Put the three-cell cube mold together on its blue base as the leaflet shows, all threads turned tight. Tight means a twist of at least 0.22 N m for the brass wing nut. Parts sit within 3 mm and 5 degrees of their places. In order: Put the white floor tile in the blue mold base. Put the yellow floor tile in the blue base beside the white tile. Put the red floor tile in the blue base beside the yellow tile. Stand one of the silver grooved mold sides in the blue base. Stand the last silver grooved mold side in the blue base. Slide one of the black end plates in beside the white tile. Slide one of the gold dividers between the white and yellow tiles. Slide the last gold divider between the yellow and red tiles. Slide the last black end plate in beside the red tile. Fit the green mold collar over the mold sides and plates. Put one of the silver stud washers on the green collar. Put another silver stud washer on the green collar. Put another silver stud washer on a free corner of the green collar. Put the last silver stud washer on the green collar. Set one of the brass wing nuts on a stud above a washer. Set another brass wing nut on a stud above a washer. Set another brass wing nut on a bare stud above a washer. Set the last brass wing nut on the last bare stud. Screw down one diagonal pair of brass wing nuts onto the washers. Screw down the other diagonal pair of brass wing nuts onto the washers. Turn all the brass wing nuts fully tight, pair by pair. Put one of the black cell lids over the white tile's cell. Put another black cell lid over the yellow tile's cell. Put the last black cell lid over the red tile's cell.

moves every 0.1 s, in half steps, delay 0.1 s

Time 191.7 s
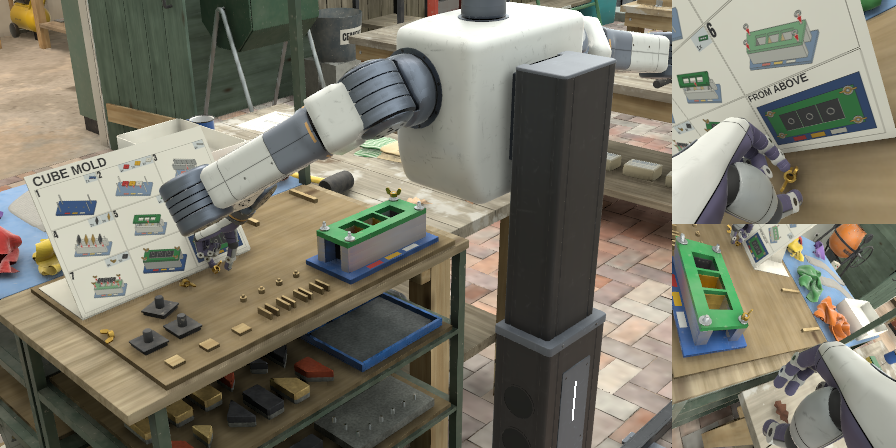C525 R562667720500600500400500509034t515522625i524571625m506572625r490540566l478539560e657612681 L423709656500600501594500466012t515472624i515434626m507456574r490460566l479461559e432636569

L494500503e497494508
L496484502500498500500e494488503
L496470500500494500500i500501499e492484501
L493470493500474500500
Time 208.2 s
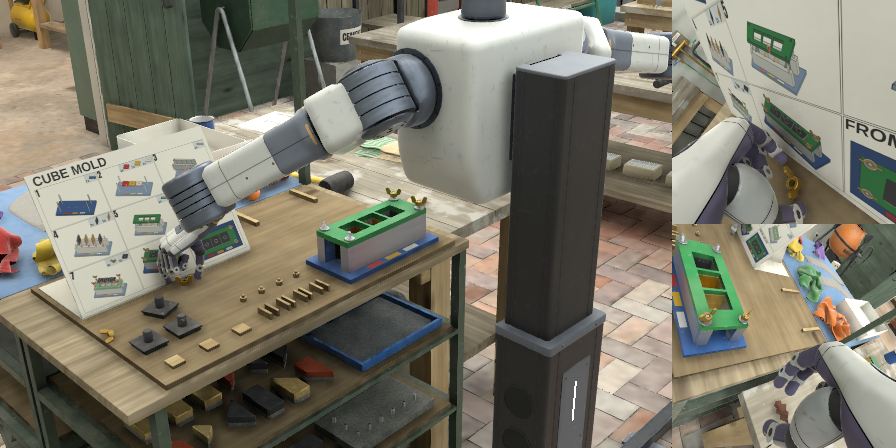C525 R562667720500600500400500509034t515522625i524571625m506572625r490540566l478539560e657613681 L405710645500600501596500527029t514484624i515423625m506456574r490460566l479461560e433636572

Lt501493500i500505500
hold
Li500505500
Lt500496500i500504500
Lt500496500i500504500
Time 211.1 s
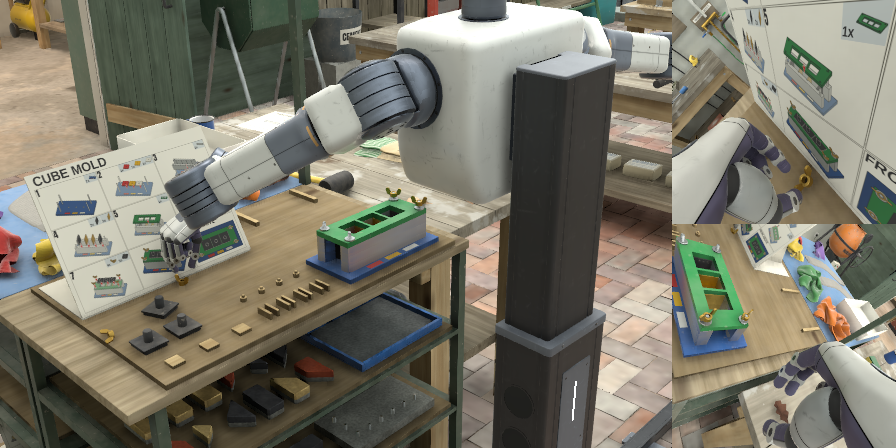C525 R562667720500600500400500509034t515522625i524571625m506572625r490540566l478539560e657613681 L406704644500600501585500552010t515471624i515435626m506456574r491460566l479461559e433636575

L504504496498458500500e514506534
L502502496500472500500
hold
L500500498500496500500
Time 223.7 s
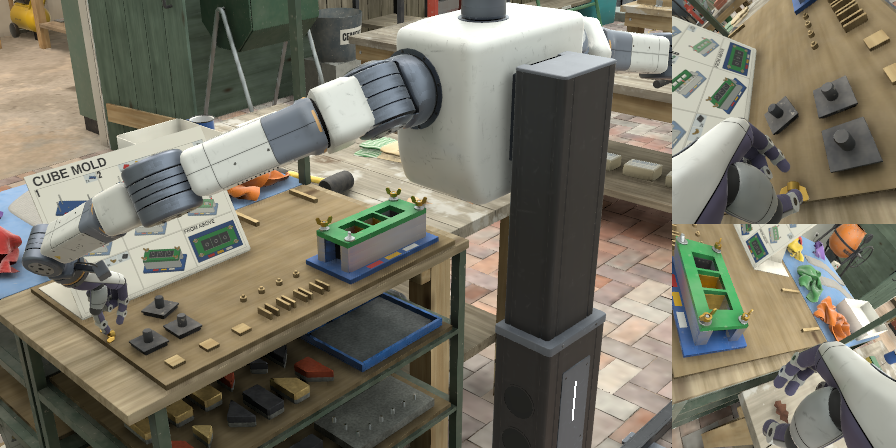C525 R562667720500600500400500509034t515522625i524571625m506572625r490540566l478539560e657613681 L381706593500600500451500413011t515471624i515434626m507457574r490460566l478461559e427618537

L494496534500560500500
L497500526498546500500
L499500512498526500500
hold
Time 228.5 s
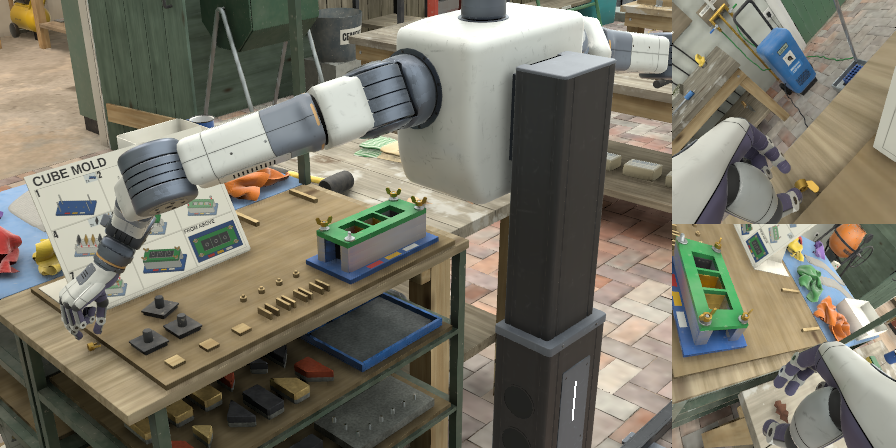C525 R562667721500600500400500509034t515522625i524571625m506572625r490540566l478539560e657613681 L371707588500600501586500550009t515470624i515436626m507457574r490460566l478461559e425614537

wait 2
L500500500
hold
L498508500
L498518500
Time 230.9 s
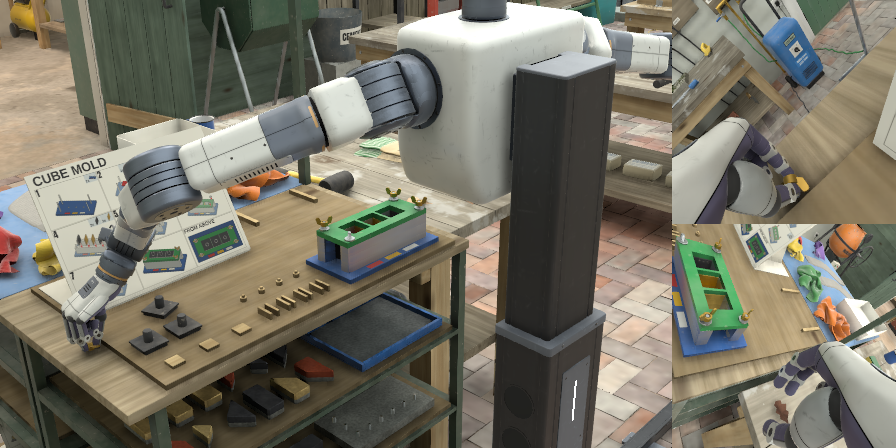C525 R562667720500600500400500509034t515522625i524571625m506572625r490540566l478539560e657613681 L371714588500600500584500554000t515464625i516444626m507457574r490460566l478461559e426618542

Lm500500497l501499497
L500494502m500500497r500500497l501499497
L500474502m500500497r500500497
L505450507500504500500
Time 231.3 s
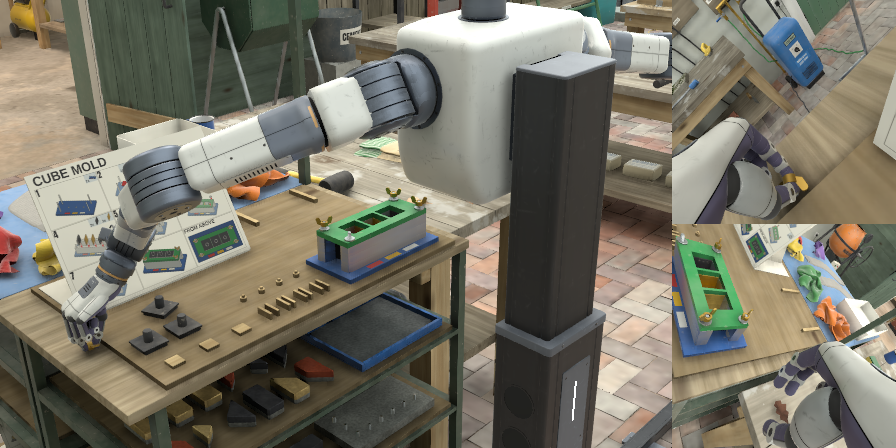C525 R562667720500600500400500509034t515522625i524571625m506572625r490540566l478539560e657613681 L371714588500600500584500554000t515463624i516445625m507457570r490460562l479460555e426618542

L522426521500514500500m500500497r500500497l500500498
L544424541500526500500e497458472
L567448566500540500500m500500497r500499497l500500498
L586478582500550498500
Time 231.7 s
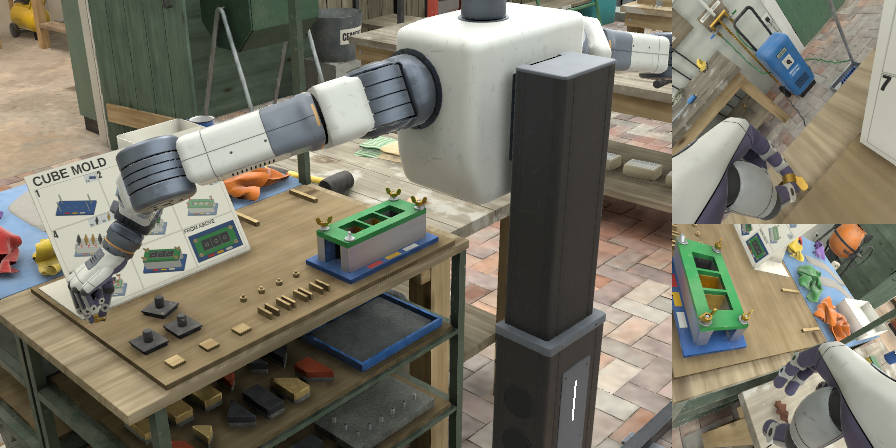C525 R562667720500600500400500509034t515522625i524571625m506572625r490540566l478539560e657613681 L376701594499600500590500543000t515463624i516445625m507456567r490460559l479460553e425612537

L595498589500556498500m500500497r500499498l500499498
L593504587500556500500
L593506587500556500500e495508526
L593504587500556500500m500499499r500499499l500499499e494508534
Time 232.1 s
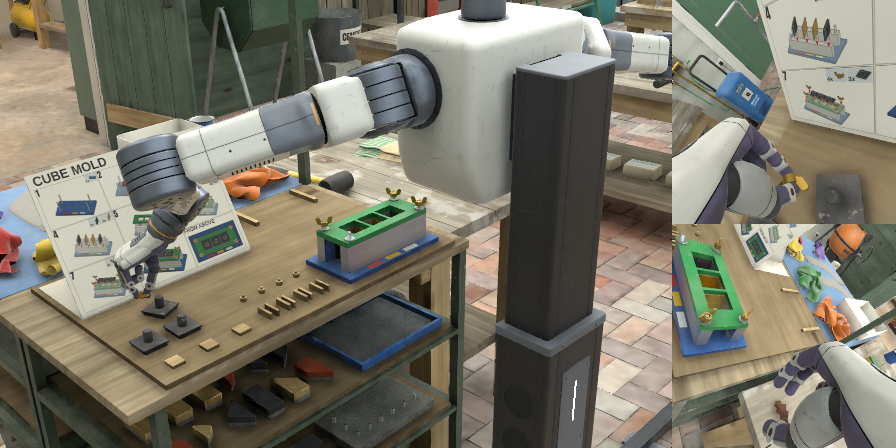C525 R562667721500600500400500509034t515522625i524571625m506572625r490540566l478539560e657613681 L395700611500600500600500506000t515463624i516445625m507456564r490459557l478459551e425612538

L593502589502556498500e494506538
L589510584502554498500
L578528575500548500500
L562544557500536500500
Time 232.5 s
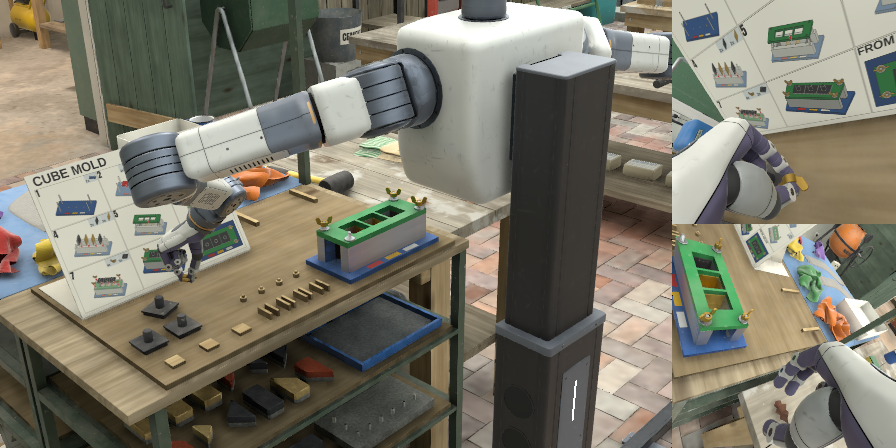C525 R562667720500600500400500509034t515522625i524571625m506572625r490540566l478539560e657612681 L413701628500600500595500469000t515463624i516445625m507455563r490458556l478458550e424614545

L535552532500520500500
L513544511502508498500
L502526500
hold
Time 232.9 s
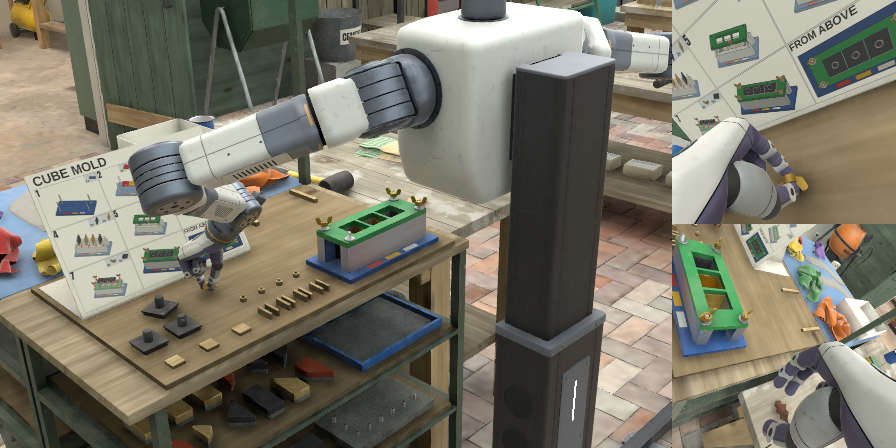C525 R562667721500600500400500509034t515522625i524571625m506572625r490540566l478539560e657612681 L419710634500600500590500456000t515463624i516445625m507455563r490458556l478458550e425620552

hold
hold
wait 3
L498498498
hold
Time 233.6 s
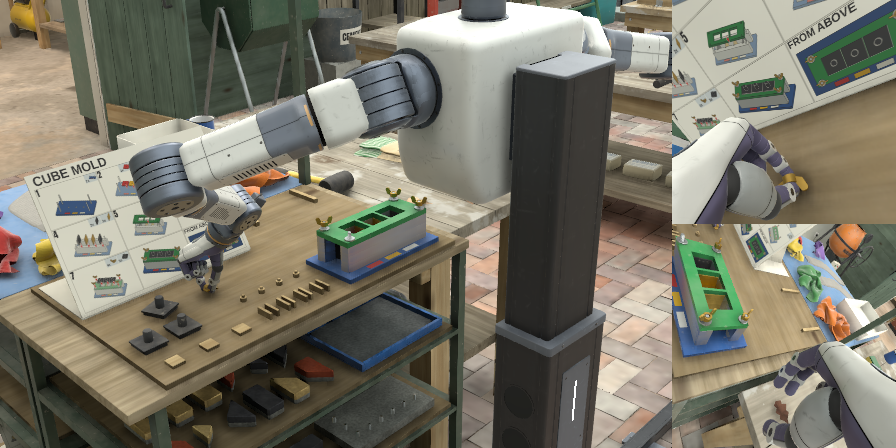C525 R562667720500600500400500509034t515522625i524571625m506572625r490540566l478539560e657612681 L419711634500600501590500456000t515463624i516445625m507455563r490458556l478458550e425621552

hold
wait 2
L500502500
L500504500
L500506500
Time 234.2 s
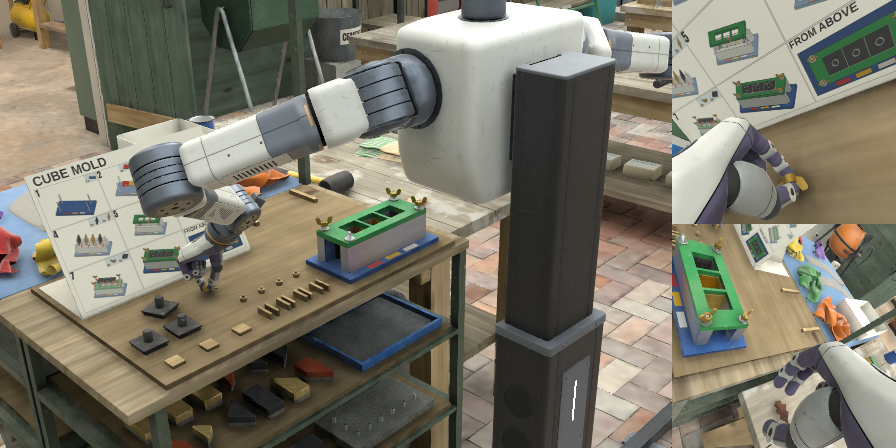C525 R562667720500600500400500509034t515522625i524571625m506572625r490540566l478539560e657613681 L419711634500600501590500456000t515463624i516445625m507455563r490458556l478458550e425621552

hold
L500504500
hold
L500500500
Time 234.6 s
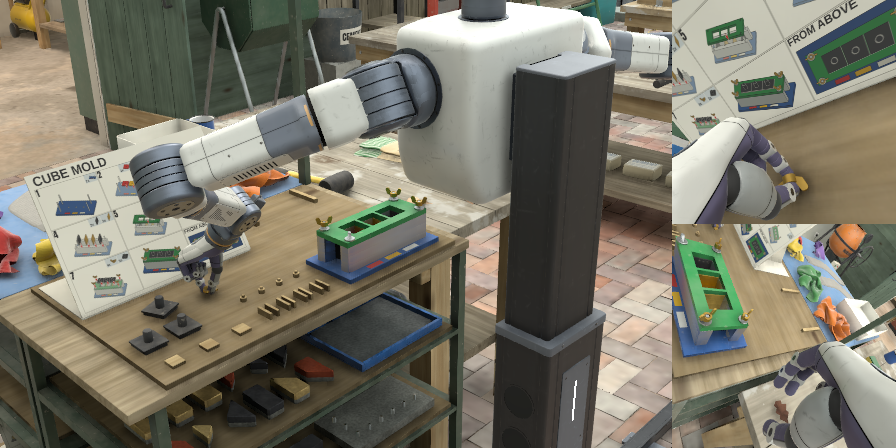C525 R562667720500600500400500509034t515522625i524571625m506572625r490540566l478539560e657612681 L419711634500600501590500456000t515463624i516445625m507455563r490458556l478458550e425621552

hold
Lt501493498i501508498r499499500
Lt501497499i501503499r500499500
Lt500501500i500499500r500501500
Lt500503500i500497500r500501500
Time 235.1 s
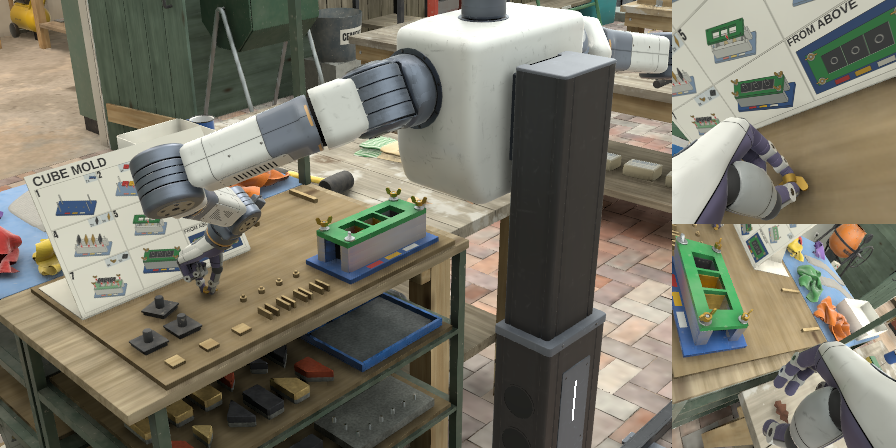C525 R562667720500600500400500509034t515522625i524571625m506572625r490540566l478539560e657612681 L419711634500600501590500456000t515463624i516444626m507455563r490457556l478458550e425621552

Lt500504500i499496500
Lt500508500i499492500m500500503r500501504l500501503
Lt500506500m500501504r500501503
Lt500503500m500501508r500501507l501502506
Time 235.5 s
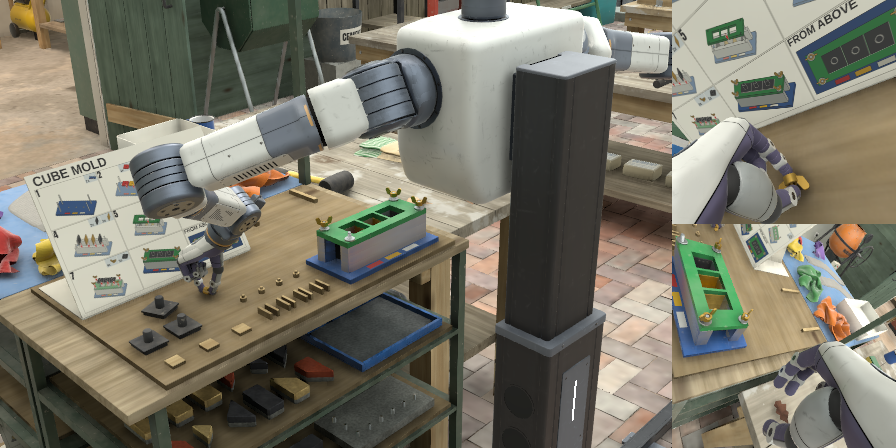C525 R562667720500600500400500509034t515522625i524571625m506572625r490540566l478539560e657612681 L419711634500600501590500456005t515468624i516440626m507455564r490459557l478458551e425621552

Ll501501503
Lm499499504
Lm499500502r500500502l500500502
Lm500500502r500500502
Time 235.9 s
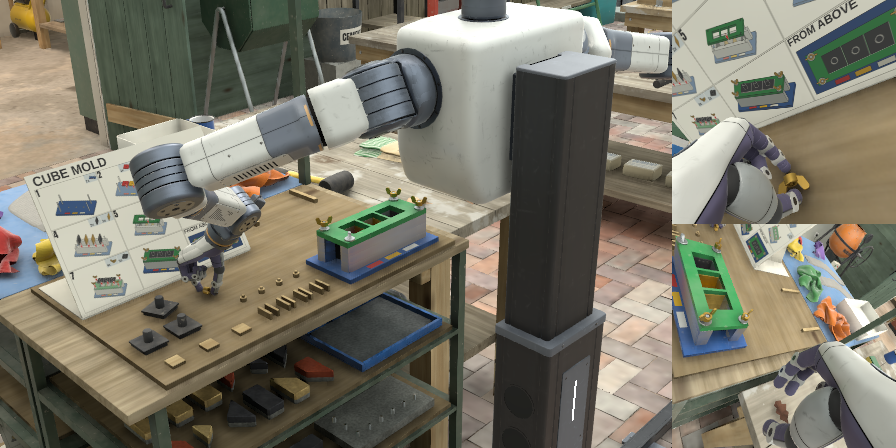C525 R562667720500600500400500509034t515522625i524571625m506572625r490540566l478539560e657612681 L419711634500600501590500456011t515471624i515435626m506456571r490460564l479460556e425621552

L500498500m500500502r500500502
L500482500m500500502l500500502e496486500
L500462498e493476493
L503456490
L508466481498500500500l501501501
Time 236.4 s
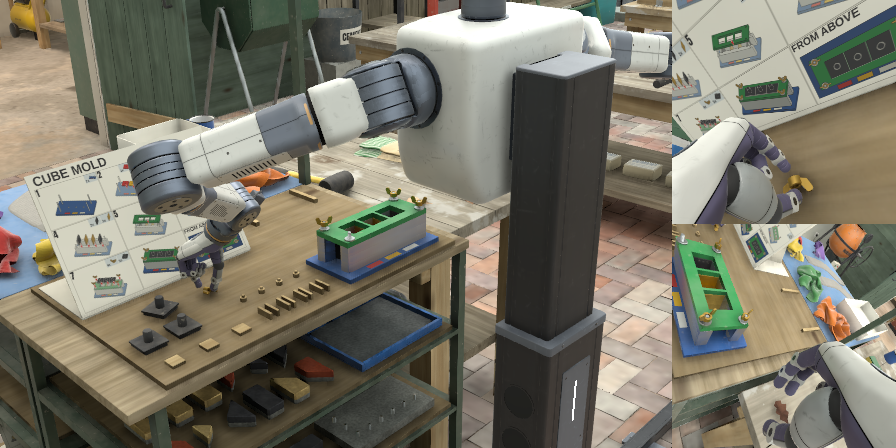C525 R562667720500600500400500509034t515522625i524571625m506572625r490540566l478539560e657612681 L419708634500600501590500456010t515471624i515435626m506457574r490460566l478460559e424619551

L508480485
hold
hold
hold
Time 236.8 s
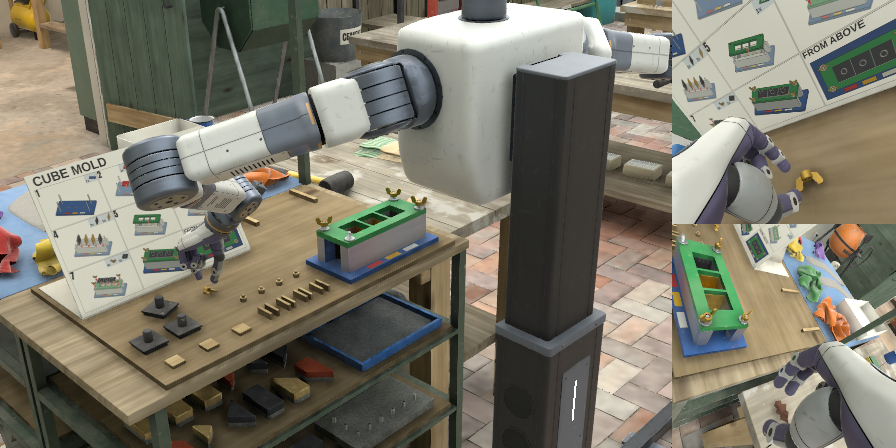C525 R562667720500600500400500509034t515522625i524571625m506572625r490540566l478539560e657613681 L420703631500600500590500456010t515471624i515435626m506457574r490460566l479461560e424616548

hold
hold
hold
hold
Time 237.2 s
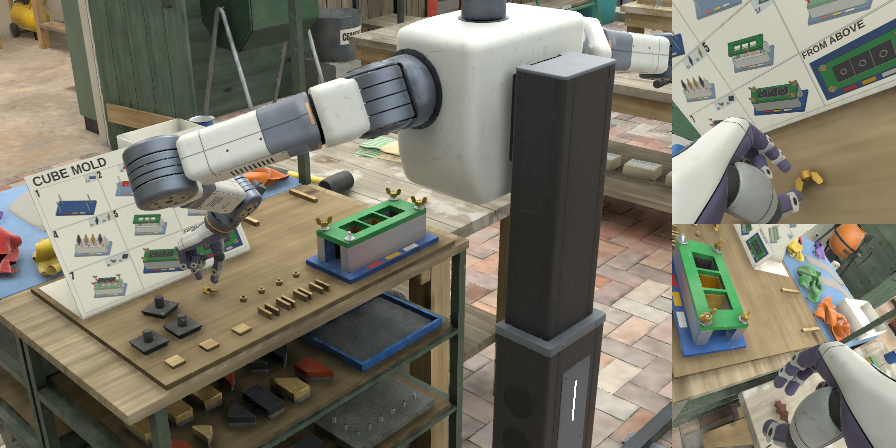C525 R562667720500600500400500509034t515522625i524571625m506572625r490540566l478539560e657613681 L420703631500600500590500456010t515471624i515435626m506457574r490460566l479461560e424616548

L508510503500504500500
L515520506500508502500
L515524506500508502500
L508522503
L502518502
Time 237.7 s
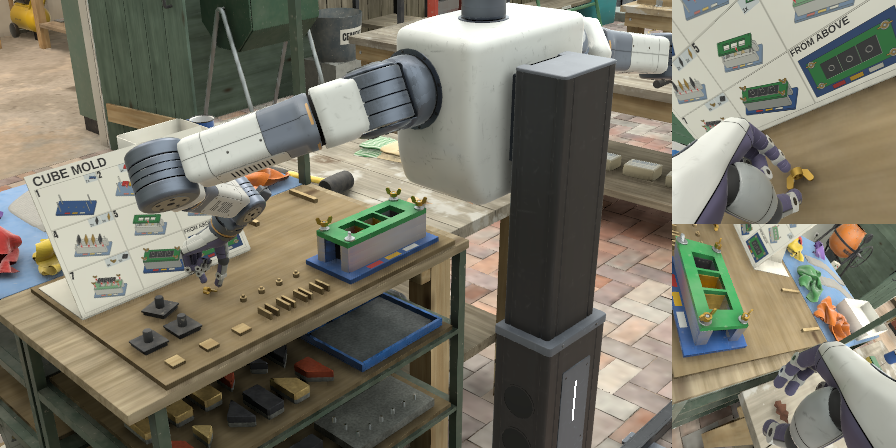C525 R562667720500600500400500509034t515522625i524571625m506572625r490540566l478539560e657613681 L422706632500600500588500453010t515471624i515435626m506457574r490460566l479461560e424618549

L500516500
hold
L502510498
L498510500
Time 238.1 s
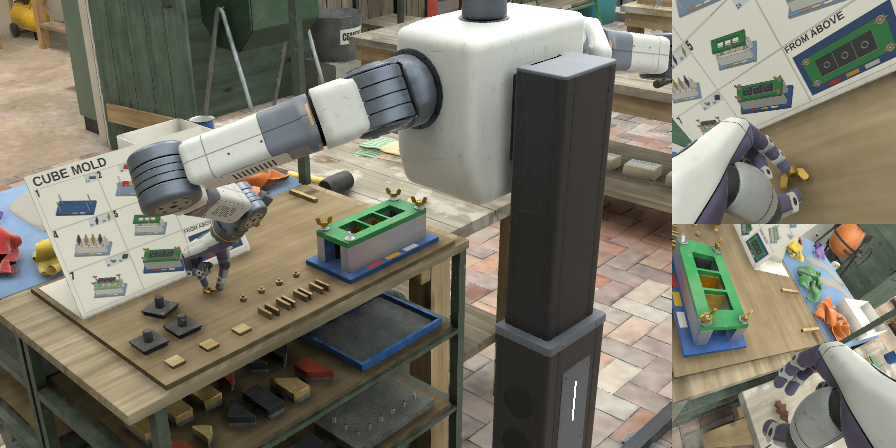C525 R562667720500600500400500509034t515522625i524571625m506572625r490540566l478539560e657613681 L422708632499600500588501453010t515471624i515435625m506457574r490460566l479461560e425619550

L494510501
L490510503
L490510503
L490510503
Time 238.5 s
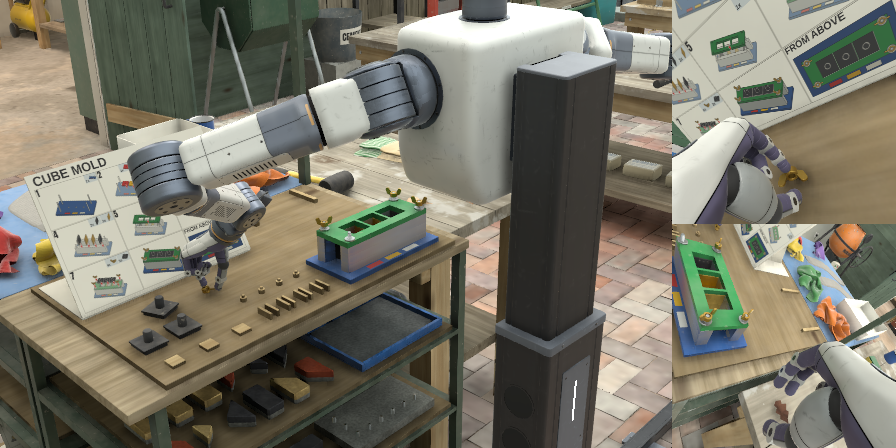C525 R562667720500600500400500509034t515522625i524571625m506572625r490540566l478539560e657613681 L421708633499600501588501453011t515471624i515434626m506457574r490460566l479461560e425620551

L492508503i499502499
L494506503
L496502502
L496488502i500501500
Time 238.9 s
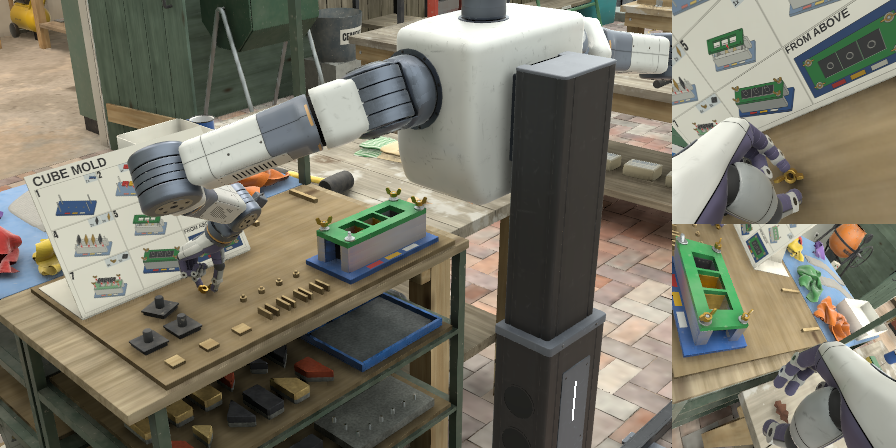C525 R562667720500600500400500509034t515522625i524571625m506572625r490540566l478539560e657613681 L419709634499600500588501453010t515471624i515435625m506457574r490460566l479461560e425620551

L496472500500504500500e495478491
L486470496500524500500e492464477
L477478493500544500500
L475490493500546500500
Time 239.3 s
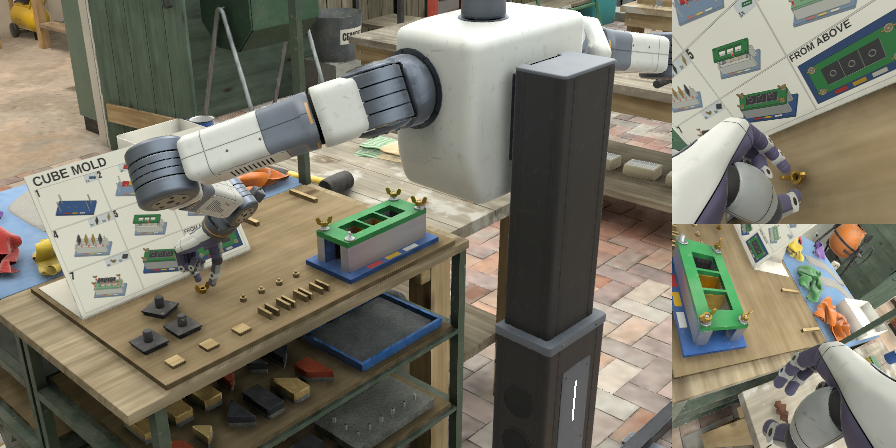C525 R562667721500600500400500509034t515522625i524571625m506572625r490540566l478539560e657612681 L418706634499600500585500448010t515471624i515436625m506457574r490460566l479461560e424616550

L480494496500536500500
L488498497500520500500
hold
hold
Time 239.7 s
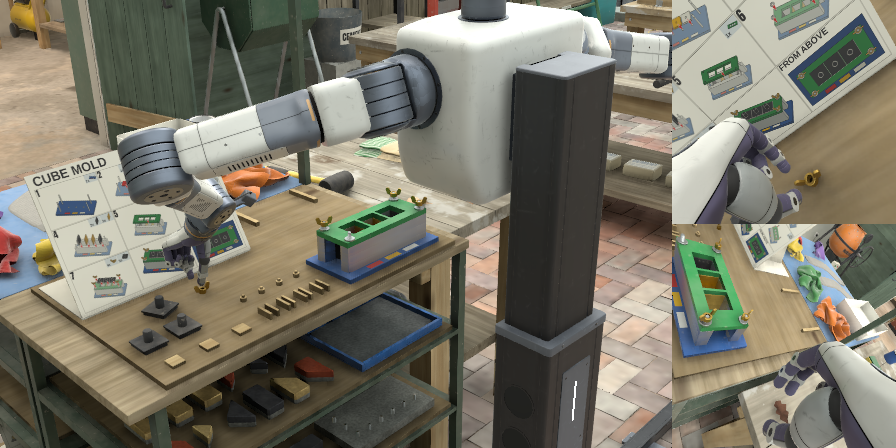C525 R562667720500600500400500509034t515522625i524571625m506572625r490540566l478539560e657613681 L414704633499600500569500428010t515471624i515436625m506457574r490460566l479461560e423612545

hold
hold
L500508502500506498500
L500514504500512498500
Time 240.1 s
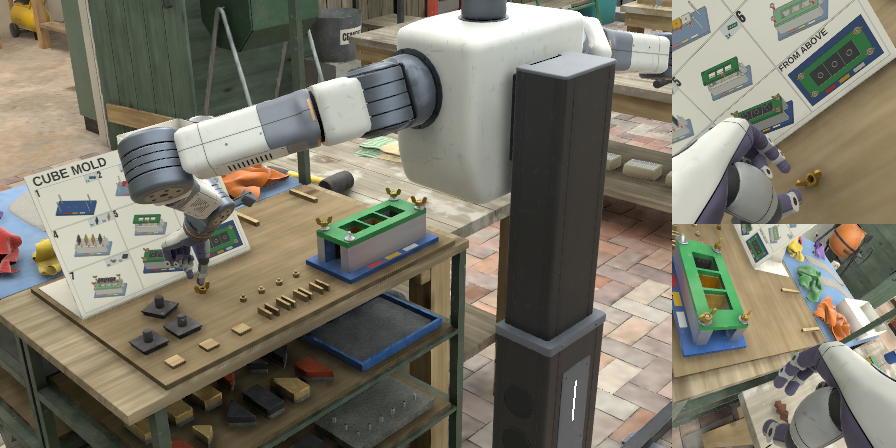C525 R562667720500600500400500509034t515522625i524571625m506572625r490540566l478539560e657613681 L414704633499600500569500427010t515471624i515436625m506457574r490460566l479461560e423612544

L498520504
L500522502
L500522500
L500520500
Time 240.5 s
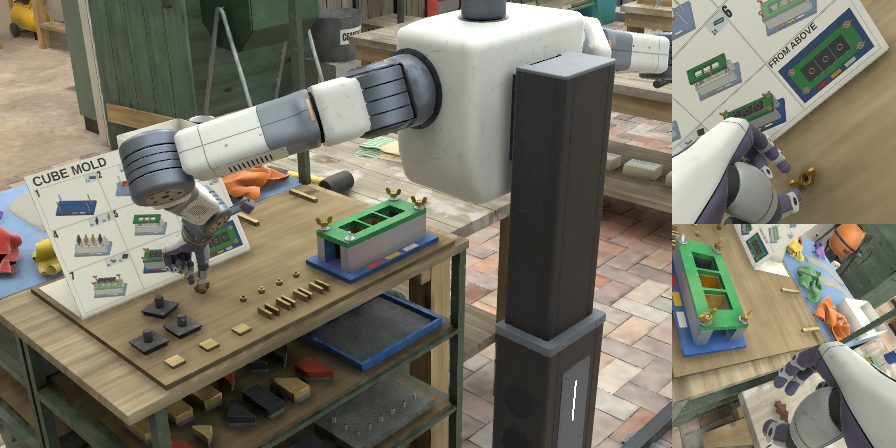C525 R562667720500600500400500509034t515522625i524571625m506572625r490540566l478539560e657613681 L414708633500600500565500424010t515471624i515436625m506457574r490460566l479461560e424613545

hold
hold
L500500500
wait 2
Lt500496500i500504500
hold
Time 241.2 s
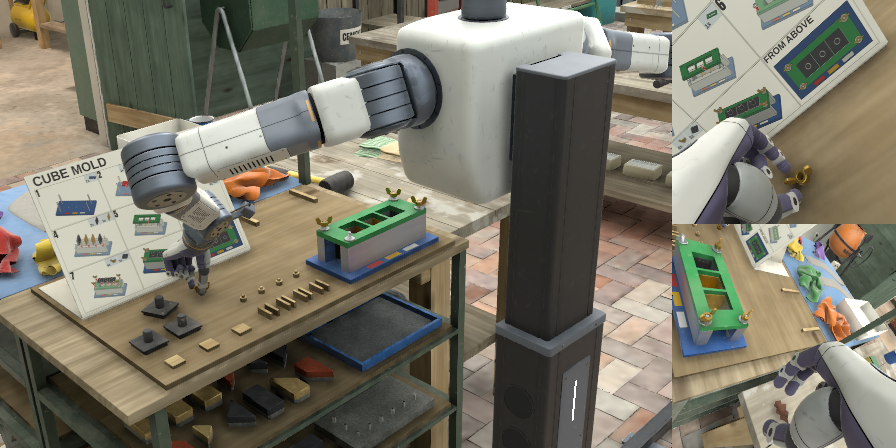C525 R562667720500600500400500509034t515522625i524571625m506572625r490540566l478539560e657613681 L414710634500600500565500424010t515471624i515436625m506457574r490460566l479461560e424615546

Lt500496500i500504500
Lt500496500i501504500
Lt500496500i501504500
Lt500496500i501504500
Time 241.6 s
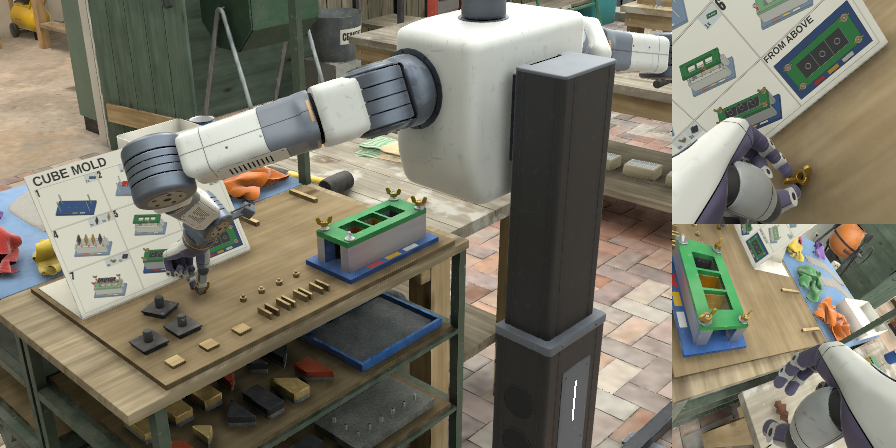C525 R562667720500600500400500509034t515522625i524571625m506572625r490540566l478539560e657613681 L414710634500600500565500424002t515466624i516441625m506457574r490460566l479461560e424615546

Lt500496500i500504500
Lt500496500i500504500
Lt500496500i500505500
Lt500499500i500503500
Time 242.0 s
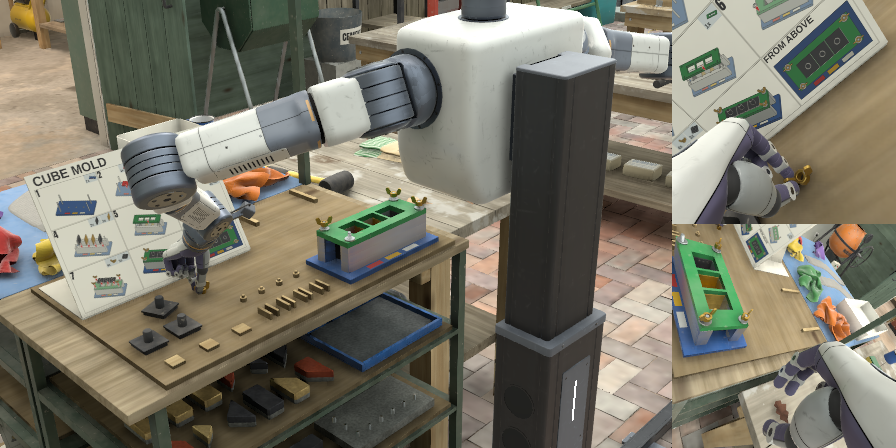C525 R562667720500600500400500509034t515522625i524571625m506572625r490540566l478539560e657613681 L414710634500600500565500424000t515462625i516445626m506457574r490460566l479461560e424615546

Lt500495498i501505498m500500499r500500499l500499499
Lt501493497i501507497m500500497r500500497l500500497
Lt501491497i501507497
Li501508498m500500497r500500497l501500497
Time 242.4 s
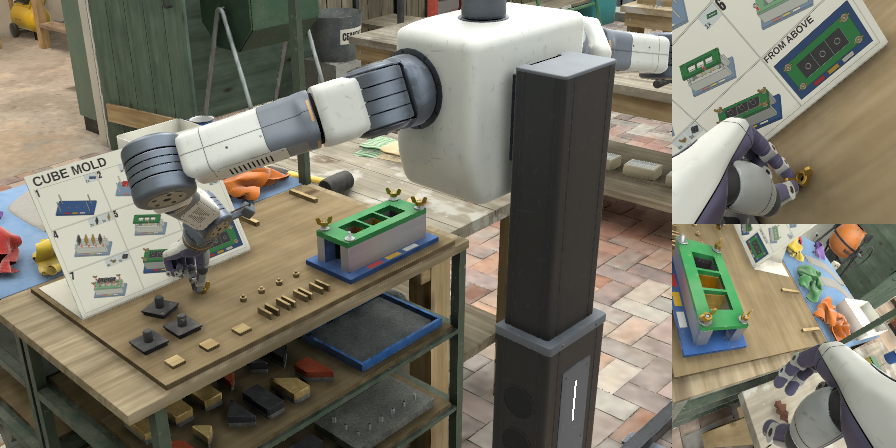C525 R562667720500600500400500509034t515522625i524571625m506572625r490540566l478539560e657613681 L414710633500600500565500424000t515461624i516446626m506456572r490460564l479461558e424615546

L504490500500502500500m500500497r500500497
L512472503m500500497r500500497l501499498
L537458508500504500500i502509497m500500497r500500497l500500498
L577454517500510500500e496484502
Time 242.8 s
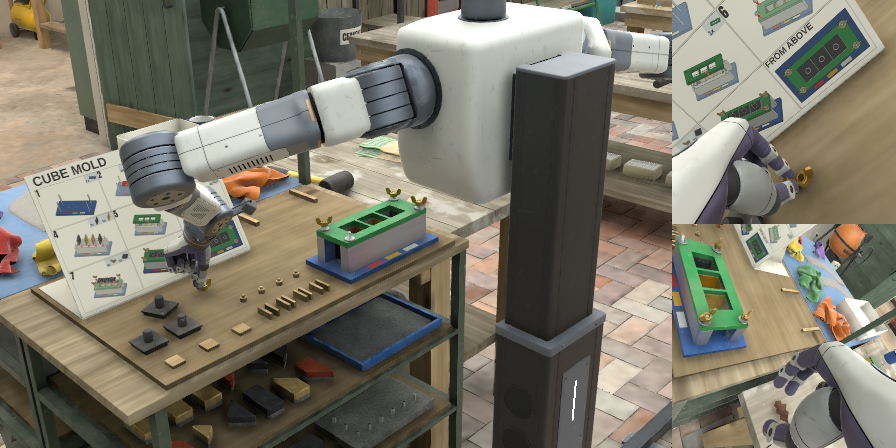C525 R562667720500600500400500509034t515522625i524571625m506572625r490540566l478539560e657613681 L416707634500600500564500424000t515460624i516447626m506456569r490460561l479460555e424614545

L606454520500514500500m500500497r500499498l500499498e497492510
L618454523500514500500e496496520
L620454523500514500500e497502528
L622454524500516498500t501492498m500499499r499499499l500499499e498506540
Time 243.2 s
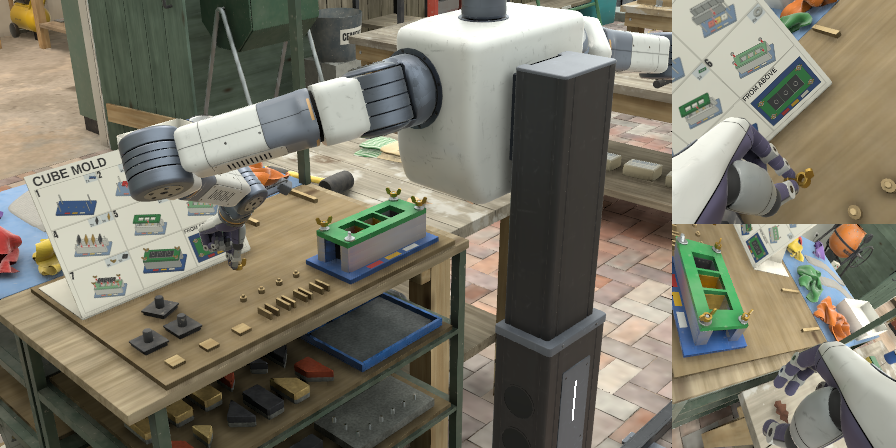C525 R562667720500600500400500509034t515522625i524571625m506572625r490540566l478539560e657612681 L436698638500600500558500418000t515461624i517447626m506456565r491459558l479459553e423612547

L622454524500516498500e497508546
L620454523500514500500e499514560
L622452524500514500500e502512575
L620454523498514500500e505512585
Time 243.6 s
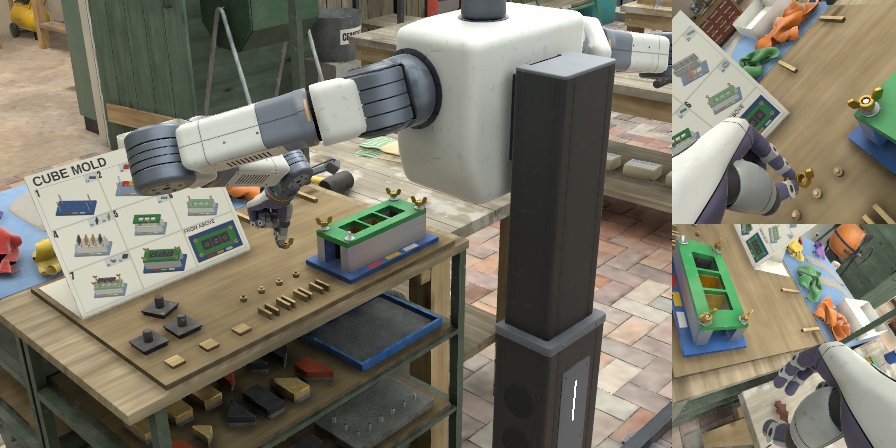C525 R562667720500600500400500509034t515522625i524571625m506572625r490540566l478539560e657612681 L460688642500600501549501413000t515461625i517447626m506455565r490458558l479459552e423614556

L620454523500516500500e512512594
L618456523500516500500e519516601
L597472517500512498500e521516585
L563500511498508498500
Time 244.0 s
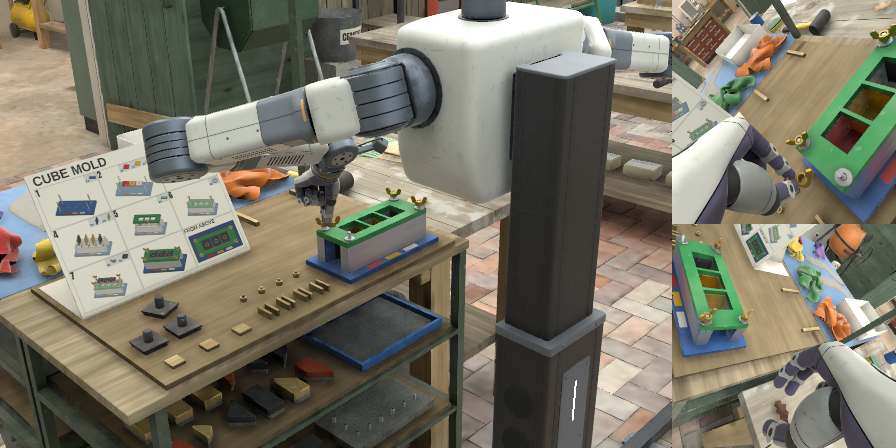C525 R562667720500600500400500509034t515522625i524571625m506572625r490540566l478539560e657612681 L484679647500600501539501408000t515461625i517447626m506455565r490458558l479459552e425617574

L534514506
L512512501
L502504500t502492498r500499499
hold
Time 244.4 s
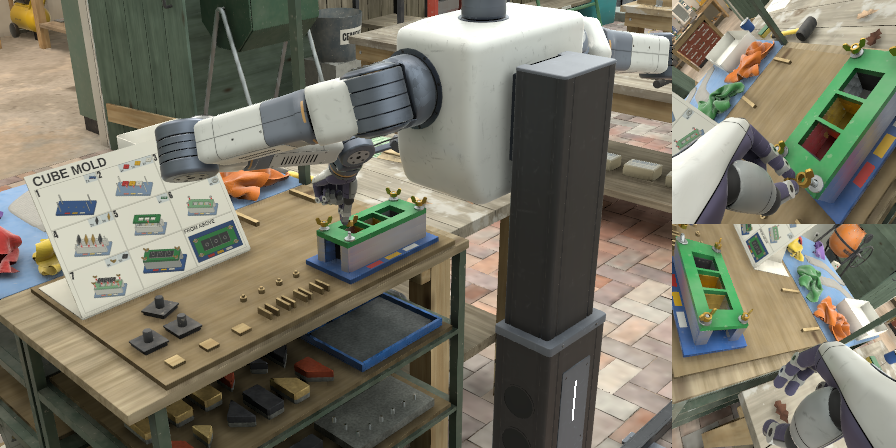C525 R562667720500600500400500509034t515522625i524571625m506572625r490540566l478539560e657613681 L490681648501600500537500407000t515461625i517447626m506455565r490458558l479459552e428620583

hold
L500496500508498501500
L500494498514494502500
L500498496516494502500
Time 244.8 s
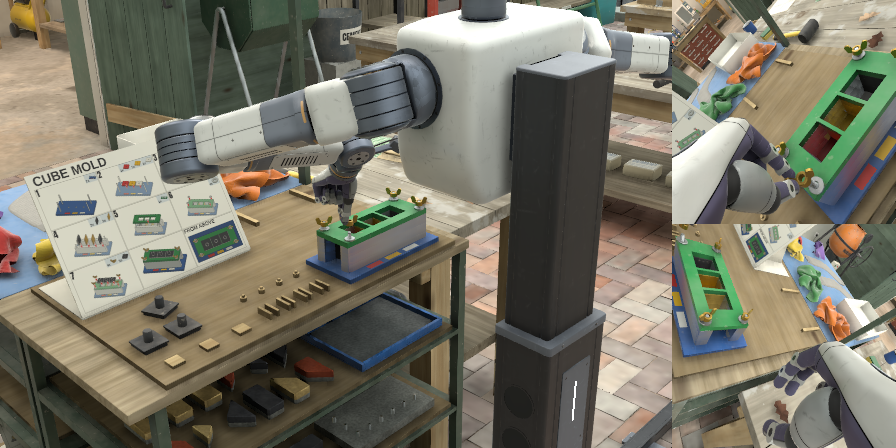C525 R562667721500600500400500509034t515522625i524571625m506572625r490540566l478539560e657613681 L490680648500600503538503408000t515461625i517447626m506455565r490458557l479459552e428620582

L498506496512494503500
hold
L500504500502498500500
hold
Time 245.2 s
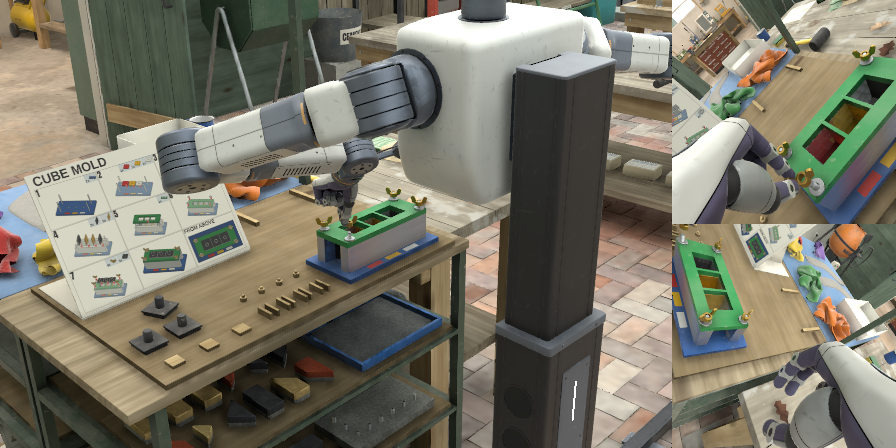C525 R562667720500600500400500509034t515522625i524571625m506572625r490540566l478539560e657613681 L490681648499600510541509409000t515461625i517447626m506455565r490458557l479459552e428623580

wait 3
L500500500500502500500
L500504500t503492497
L500508500
L500510500
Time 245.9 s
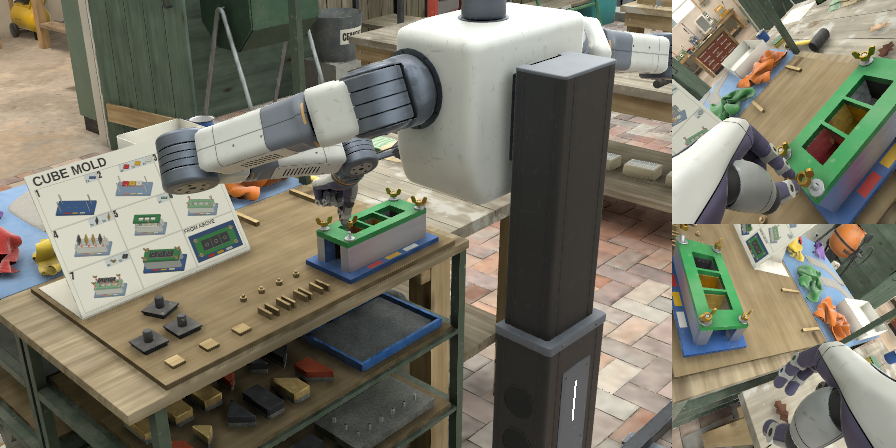C525 R562667720500600500400500509034t515522625i524571625m506572625r490540566l478539560e657613681 L490681648499599510541510409000t516460625i517447626m506455565r490458557l479459552e428623580

L500510500
L500512500
L500512500
L500512500
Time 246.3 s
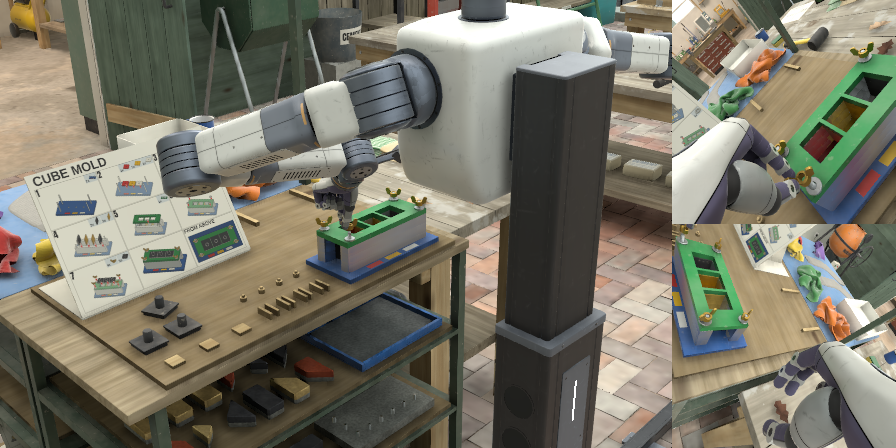C525 R562667720500600500400500509034t515522625i524571625m506572625r490540566l478539560e657613681 L490683648499599510541509409000t516461624i517447626m506455565r490458557l479459552e429625579

L500510500
L500510500e500498502
L500510500
L500508500
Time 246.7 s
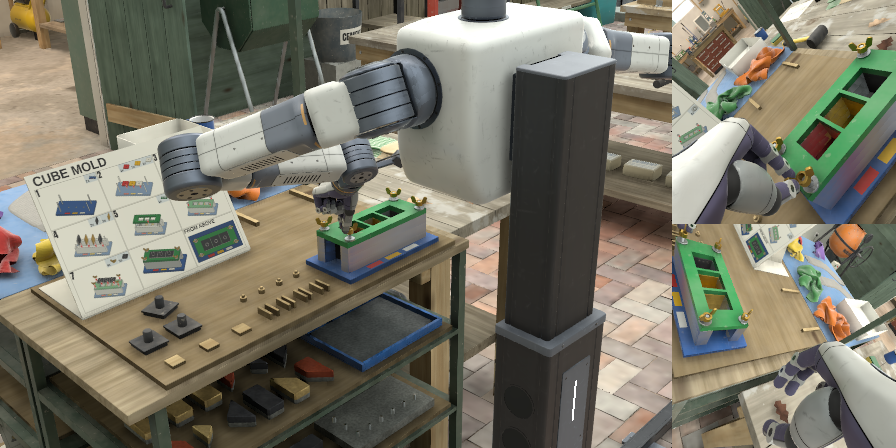C525 R562667720500600500400500509034t515522625i524571625m506572625r490540566l478539560e657613681 L490686648499600510541509409000t516461624i517447626m506455565r490458557l479459552e429626579

hold
L500502500
hold
hold
Rt500499500i500502500m500499500
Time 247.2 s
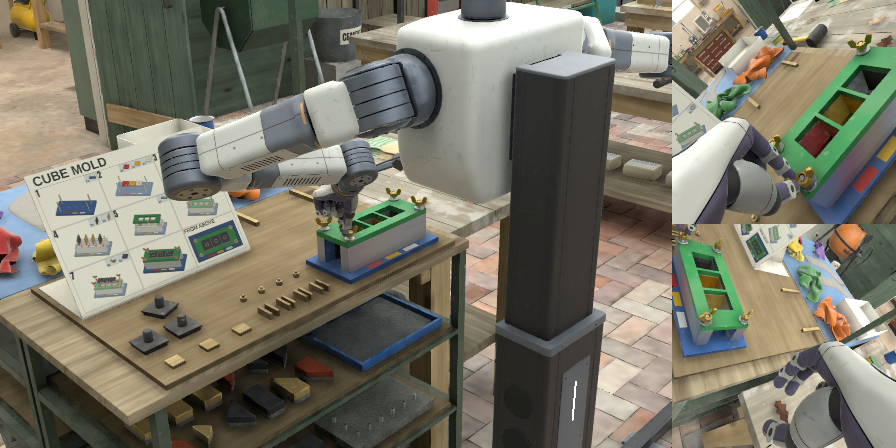C525 R562667720500600500400500509034t515522625i524571625m506572625r490540566l478539560e657612681 L490687648499599510541509409000t516461625i517447626m506455565r490458557l479459552e429626579

Rt499492501i498510502m500492496
Rt499480501i496522501m499478479
Rt500472499i496528499m500473459
Rt500474497i494523496m501482460
Rt501484497i495512496m501494476
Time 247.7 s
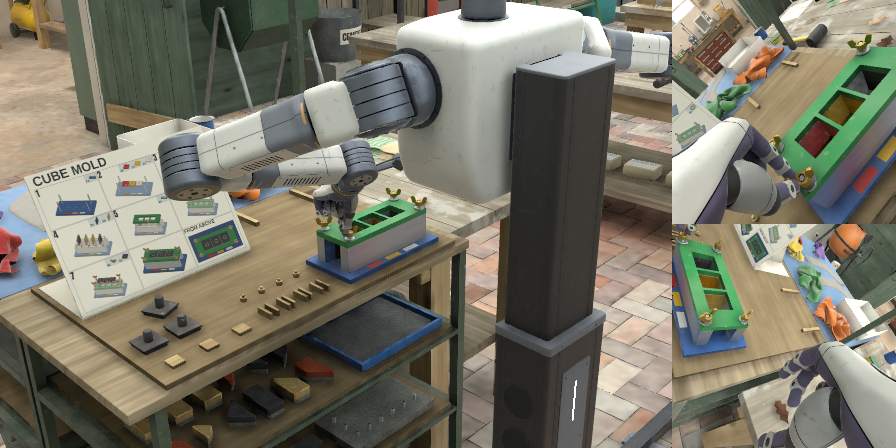C525 R562667720500600500400500509052t514504626i521593627m505549602r490540566l478539560e657612681 L490687648499600510541509409000t516461625i517447626m506455565r490458557l479459552e429626579

Rm500500489
hold
Rm500501497
hold
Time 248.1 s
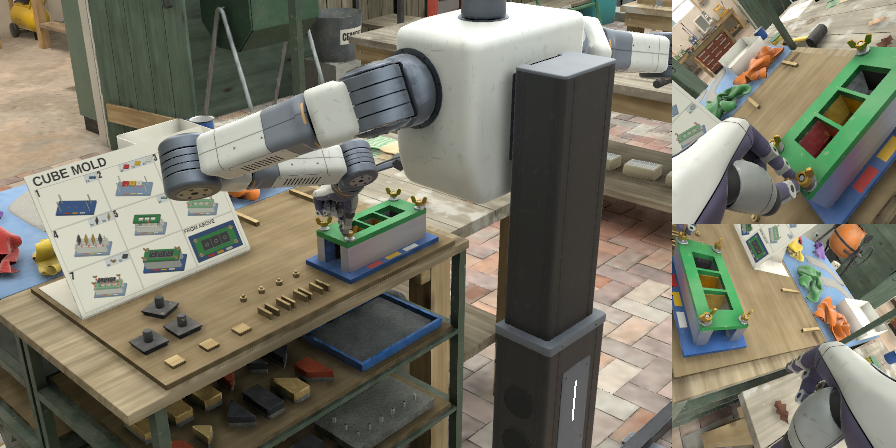C525 R562667720500600500400500509069t515488623i516601625m506543576r490540566l478539560e657612681 L490687648499600510541509409000t516461625i517447626m506455565r490458557l479459552e429626579

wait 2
R498500500t500502501i499500500 Lt502492498i501507497
R485498492t500518501i500489500 Lt501496499i500503499
R468498484500498500500t500517501i500489500 Lt500501500i500499500
R443508474500496500500i500490499 Lt500502500i500498500
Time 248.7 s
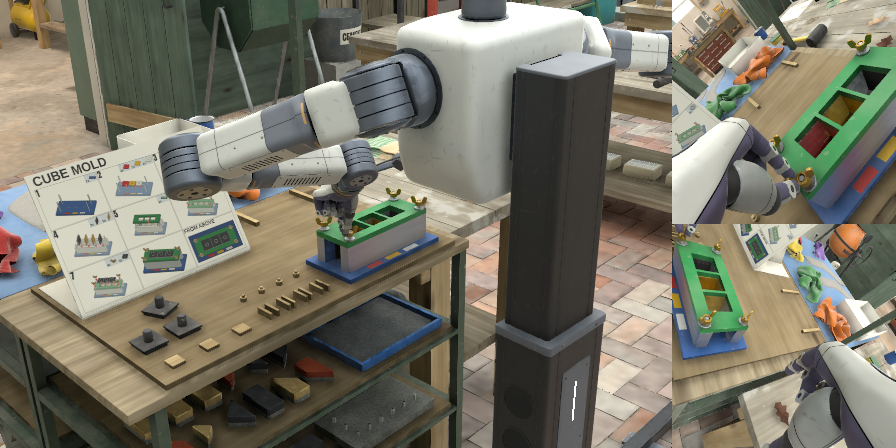C525 R560667719500600500400500509056t515498625i515594626m506544575r490540566l478539560e657612682 L490687648499600510541509409000t516461625i517446626m506455565r490458557l479459552e429626579

R427522468500496500500t500512500i500490500 Lt501504500i500496500
R419532465t500508500i500488500e408354603 L500498502498504500500t500511499i498488499m500501503r500500502l500501502
R414534462500496500500t500507500i500495500e372362603 L502492502496514500500t500522499i499477499m500500502r500500504
R407536453500494500500t500504500i500495500e361414589 L504488502494522499500t499518500i498481500m500502505r500501503l501503503
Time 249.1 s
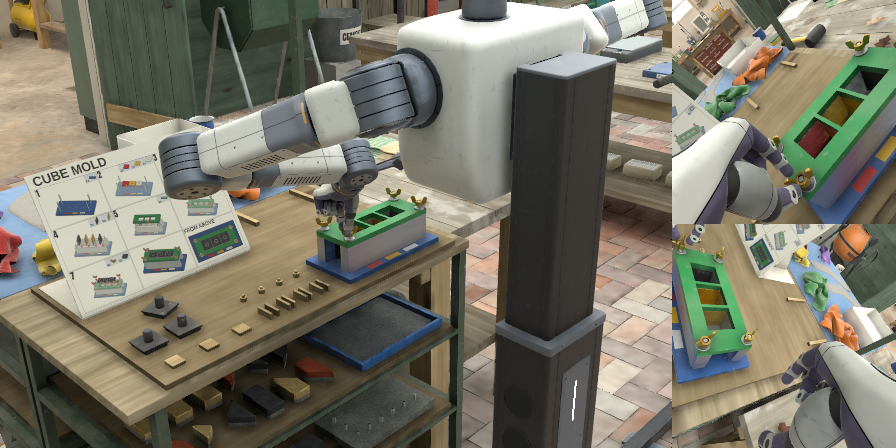C525 R546672714500600500400500507035t515512624i515580626m506544575r490540566l478539560e646592697 L491687648499600509539509408007t516469624i516438625m506456566r490458558l478459553e429625579

R409534454500494500500t500503500e374464569 L506484503494532499500i499489500m500502504r500500502l501502503
R418532457500496502500t500503500e392494550 L509478505492538499500m500500506r500502504l501502503
R424528463500496502500t500505499i500494499m500500499l501500499e391490540 L513474506490542501500l500500502
R433524468t500501500i499500500l501500500e384476531 L511482505490538501500m500499503r500502503l500500502
